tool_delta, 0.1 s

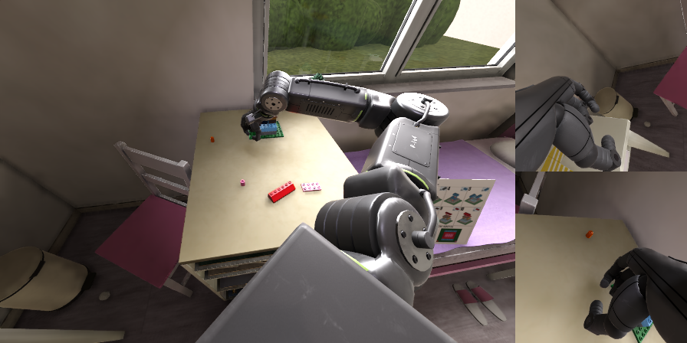R -21 355 481, 3 100 -2, -62 3 78, 11, tips 14 23 90, 15 56 92, 6 37 62, -8 33 56, -18 33 50. L -585 306 -29, 1 100 0, 77 -1 -63, 22, tips 14 -16 90, 13 -63 92, 5 -37 63, -8 -34 55, -18 -33 50. Base. Head -45 48. Camera 1293, 0 74 67, 100 0 0

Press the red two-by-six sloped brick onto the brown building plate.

R532469512499500463501t501500501i500500500m500500500r500500499l500500500 L500500500500500500501t501500500i500500500m500500499r500500500l499500499 B500500500 E500500
